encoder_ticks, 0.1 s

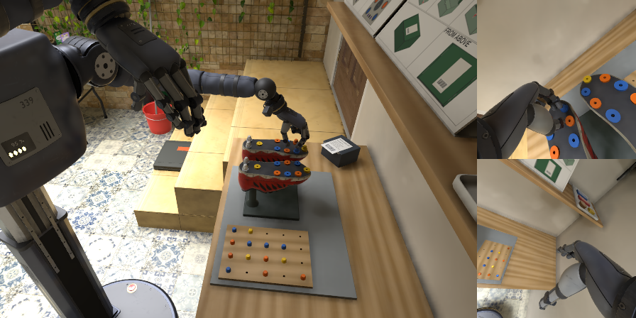R joints 120 10 -78 101 -95 102 -91, 435 51 614, 0 0 -100, 100 0 0, 96, tips 15 -12 123, 21 106 124, 4 106 125, -13 107 122, -28 104 102. L joints -2 62 7 81 58 -51 7, 495 609 227, 4 1 -100, -96 -29 -4, 19, tips 15 -29 124, 23 -60 123, 7 -65 125, -10 -40 66, -22 -40 59. Torso joints 875. Base. Camera 718 -269 843, -35 71 -61, 89 45 0
3411,2163,1165,3194,967,3210,1015,96,15,-12,123,21,106,124,4,106,125,-13,107,122,-28,104,102,2028,2752,2132,2970,2702,1463,2127,19,15,-29,124,23,-60,123,7,-65,125,-10,-40,66,-22,-40,59,875,0,0,2048

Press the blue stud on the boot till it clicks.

3411,2155,1163,3180,965,3209,1009,96,15,-12,123,21,106,124,4,106,125,-13,107,122,-28,104,102,2044,2743,2107,2946,2703,1459,2114,24,15,-28,124,24,-70,126,7,-66,125,-10,-40,66,-21,-39,59,874,0,0,2048
